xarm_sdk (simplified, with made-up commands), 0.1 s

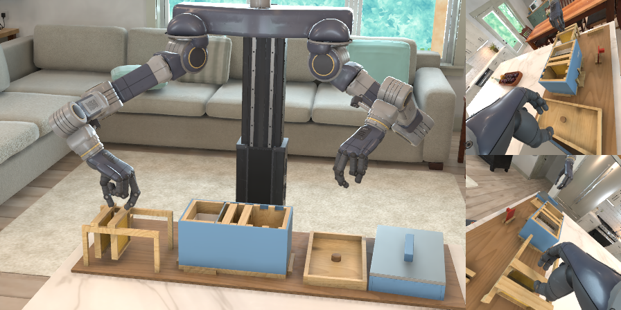R 573 -257 156, 0 1 -100, -1 100 1, 27, tips 15 26 125, 24 68 126, 7 68 126, -10 40 66, -22 39 60. L 449 296 215, 0 0 -100, -71 70 0, 32, tips 15 -23 124, 24 -70 125, 7 -71 125, -10 -40 66, -22 -39 60. Base. Camera 2057 288 792, -94 -17 -31, -18 98 1
right.set_servo_cartesian([573.5, -256.8, 155.7, 179.7, -0.1, -179.3])
right.set_gripper_position(243)
right.move_thumb(14.8, 25.6, 124.6)
right.move_index(24.2, 67.9, 125.8)
right.move_middle(6.6, 68.1, 125.6)
right.move_ring(-9.7, 39.8, 66.1)
right.move_little(-21.5, 39.1, 59.6)
left.set_servo_cartesian([449.0, 296.1, 214.6, 180.0, -0.1, -134.6])
left.set_gripper_position(286)
left.move_thumb(15.1, -23.2, 124.2)
left.move_index(23.8, -70.4, 125.2)
left.move_middle(6.8, -70.7, 124.9)
left.move_ring(-10.2, -39.8, 65.9)
left.move_little(-21.6, -38.9, 60.0)
base.move(0.0, 0.0, 0.0)

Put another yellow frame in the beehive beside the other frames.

right.set_servo_cartesian([574.1, -256.2, 149.1, 180.0, 0.3, -179.3])
right.move_thumb(15.0, 25.1, 124.6)
right.move_ring(-9.7, 39.8, 66.2)
right.move_little(-21.1, 39.2, 58.9)
left.set_servo_cartesian([449.1, 296.0, 214.6, 179.9, -0.1, -134.6])
left.move_thumb(15.3, -23.4, 124.2)
left.move_index(23.8, -70.6, 124.9)
left.move_middle(6.8, -70.8, 124.9)
left.move_ring(-10.3, -39.9, 65.7)
left.move_little(-21.3, -38.9, 60.2)
base.move(0.1, 0.1, 0.0)
